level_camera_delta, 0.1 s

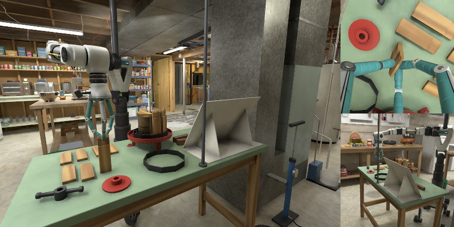R -260 198 612, 0 100 -1, -51 1 86, 3, tips 0 -10 198, 4 5 198, -4 5 197. Base. Camera 342, 0 18 98, 100 1 0

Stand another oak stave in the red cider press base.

R500482500500500500512t500520492i483483490m516484491 B500500500
